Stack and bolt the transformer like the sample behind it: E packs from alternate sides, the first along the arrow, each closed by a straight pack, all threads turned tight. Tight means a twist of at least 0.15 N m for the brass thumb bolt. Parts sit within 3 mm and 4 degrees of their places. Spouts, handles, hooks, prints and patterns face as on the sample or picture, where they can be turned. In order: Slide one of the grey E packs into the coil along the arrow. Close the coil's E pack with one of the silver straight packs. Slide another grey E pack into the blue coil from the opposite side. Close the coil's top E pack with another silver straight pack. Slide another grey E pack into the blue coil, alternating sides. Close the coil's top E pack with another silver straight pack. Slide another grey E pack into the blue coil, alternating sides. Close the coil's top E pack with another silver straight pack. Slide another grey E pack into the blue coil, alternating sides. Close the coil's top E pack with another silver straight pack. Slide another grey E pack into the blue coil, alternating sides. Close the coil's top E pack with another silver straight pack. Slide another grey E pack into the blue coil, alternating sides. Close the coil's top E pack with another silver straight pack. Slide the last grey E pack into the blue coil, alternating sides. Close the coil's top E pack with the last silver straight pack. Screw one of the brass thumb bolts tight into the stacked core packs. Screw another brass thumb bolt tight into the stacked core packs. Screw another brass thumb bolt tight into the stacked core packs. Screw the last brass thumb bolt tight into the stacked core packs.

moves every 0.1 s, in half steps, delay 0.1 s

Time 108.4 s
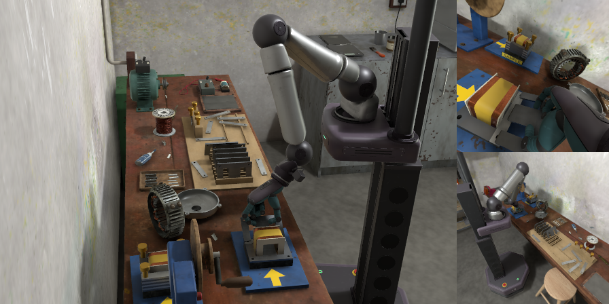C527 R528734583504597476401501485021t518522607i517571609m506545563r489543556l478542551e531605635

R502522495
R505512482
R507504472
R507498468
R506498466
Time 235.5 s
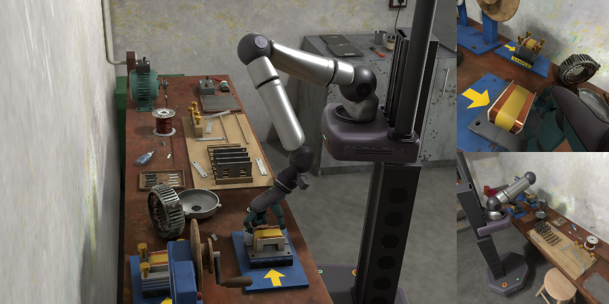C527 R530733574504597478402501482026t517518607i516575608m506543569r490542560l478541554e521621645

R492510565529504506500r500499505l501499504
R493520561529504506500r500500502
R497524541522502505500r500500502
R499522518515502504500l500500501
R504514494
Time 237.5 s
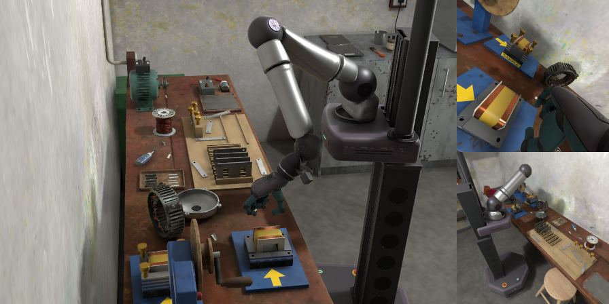C527 R529721579499600500401499485026t516518606i516575608m506543574r490540566l478539560e529606641

hold
R501498502
hold
R503498505t501505500i501495500
R503498516502500499500
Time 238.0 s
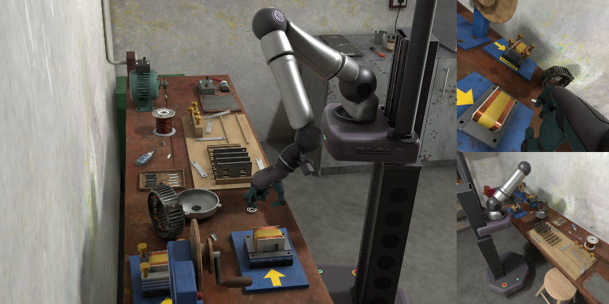C527 R529716579499600500401499485026t516518606i516575608m506543574r490540566l478539560e531602643

R502500534504502498500i500495500
R504500566507504497500i500496500
R506500599509504496500t500501500
R507500625508502494500t500502500e518466582
R507500640506498493500t499500499i500498499e527462602
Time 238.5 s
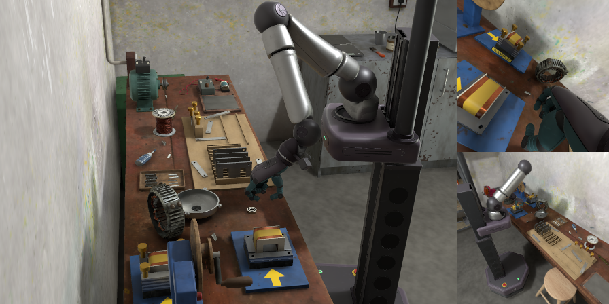C527 R529716592501600504401502487017t517524607i517568608m506543574r490540566l478539560e532599649

R508500646502494490500t500506498i501492497m500500498r500500498l501500498e540460620
R508500646499488487500t500502499i500498499m500500501r500500499l501500500e557456634
R508500646492484488500t501507498i501495498m500500498r500500498l500500498e575460648
R507500644489480490500t500499501i499504502m500500502r500500501l500500501e593468655
R509500643486480493500e609476650
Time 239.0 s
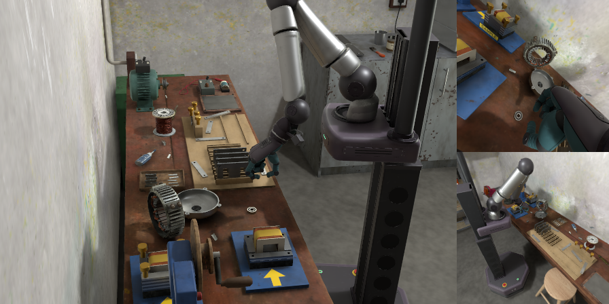C527 R530717624508600504403509479009t517530605i518563605m506543573r490540565l479539558e542590676

R510500641485484496500e618478628
R512500642487490501500e626490621
R511500644492496506500e634504615
R512502646496506511500
R510502647500514513500
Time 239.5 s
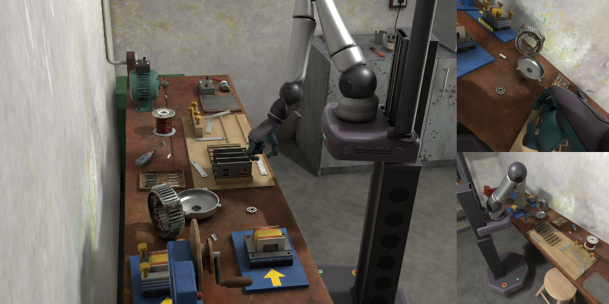C527 R531717656509599495405507469013t517527606i517567608m506543575r490540566l479539560e568587706

R512504646505518515500
R511508644508520516500
R509536626508518514500
R508570600507514510500
R503594560e515610575
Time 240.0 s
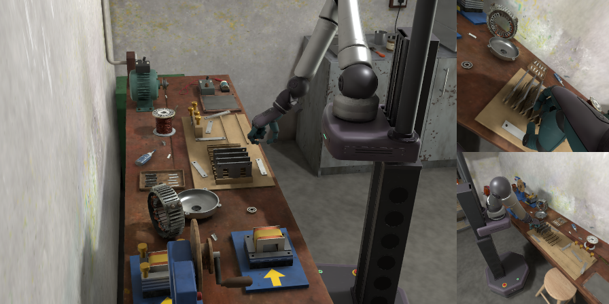C527 R533721687497600498402497482013t517527606i517567608m506543575r490540566l479539560e598594724

R503598530503504503500e491612566
R502578508
R500554500
R499528498
R501512497
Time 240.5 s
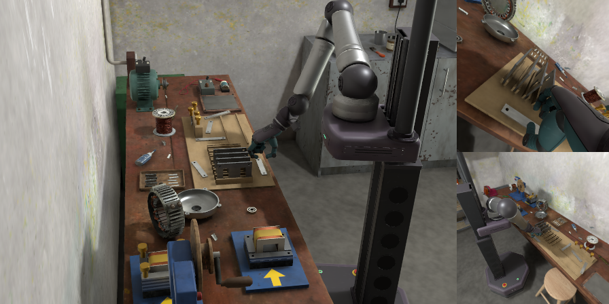C527 R533738692495600499401495485013t517527606i517567608m506543575r490540566l479539560e598616737

hold
hold
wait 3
R501500497
R500500496
hold
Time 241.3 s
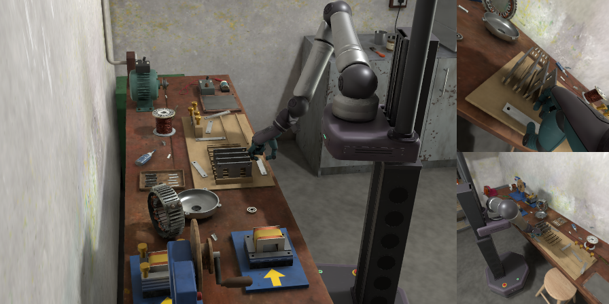C527 R533739692495600500401495485013t517527606i517567608m506543575r490540566l479539560e597617738

hold
hold
R500518500
R500536500500502500500
R502544499
R502538499
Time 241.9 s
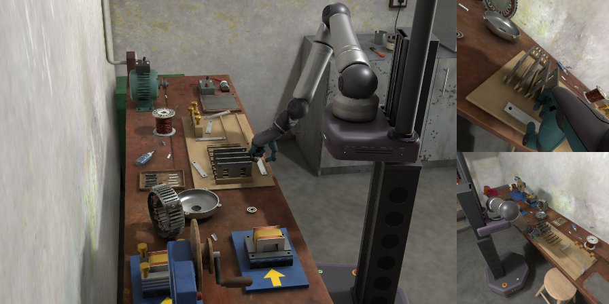C527 R533742692495600500401495485013t517527606i517567608m506543575r490540566l479539560e595620739

R502524499
hold
hold
hold
R499502498
R499504498t501504501i501495500
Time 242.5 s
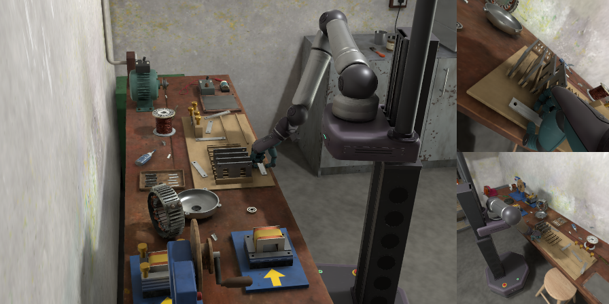C527 R533747692495600500401495485013t517527606i517567608m506543575r490540566l479539560e594626741

hold
Ri501495500
R500504500i500495500
Rt500502501i500495500
Rt500499500i500499499m500500499
Rt501504498i501495497m500500497r500500498l500500498
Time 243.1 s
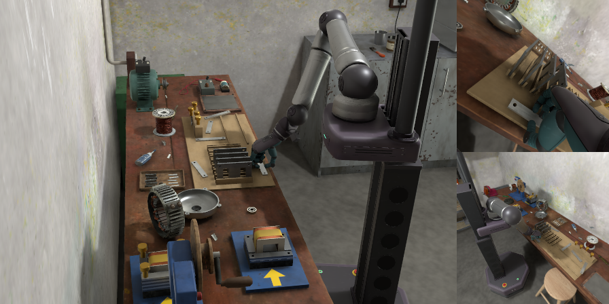C527 R533747692496600500401496485007t517530606i518561608m506543574r490540566l479539560e594626741

Rt501509496i502491495r500500497l501500497
Rt501510496i502490495m500500497r500500497
Rt501511496i502488494m500500497r500500497l501501497
Rm500500497r500500497
Rm500500497r500500497l500500498
R499502498m500500497r500500497l500500498
